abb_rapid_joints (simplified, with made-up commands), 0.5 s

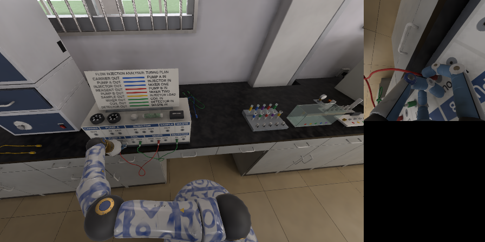R joints -92 79 -70 73 57 50 33, 474 488 38, 47 -2 -88, 88 -3 47, 14, tips 0 28 103, 8 0 126, -8 0 126. Torso joints 543. Base. Head -5 47. Camera 19 145 747, 68 -6 -73, -9 -100 0
MoveAbsJ [-92.2,79.2,-70.1,72.5,57.3,50.2,33.3], v10, fine, tool0;
g_MoveTo 13.7;
Set_thumb [0.0,28.3,102.8];
Set_index [7.9,-0.4,125.8];
Set_middle [-8.3,-0.4,125.7];
Set_torso [543.1];
Set_base [0.0,0.0,0.0];
Set_head [-5.0,47.0];

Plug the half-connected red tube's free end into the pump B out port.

MoveAbsJ [-91.1,78.9,-70.2,71.5,57.0,50.6,33.1], v20, fine, tool0;
g_MoveTo 11.8;
Set_index [-7.3,-0.1,115.3];
Set_middle [7.3,0.0,114.8];
Set_base [0.1,0.1,0.0];
